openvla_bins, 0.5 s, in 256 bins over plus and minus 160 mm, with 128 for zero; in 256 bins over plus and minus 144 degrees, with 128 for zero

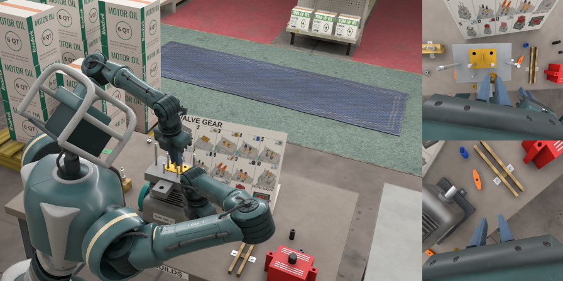R -23 265 1484, 12 76 63, 60 45 -66, 24. L -108 60 1530, 8 74 67, 79 36 -49, 12. Base. Camera 1165, 5 -84 -54

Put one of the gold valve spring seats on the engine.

128 128 128 128 128 128 57 129 138 136 128 129 128 0 128 128 128
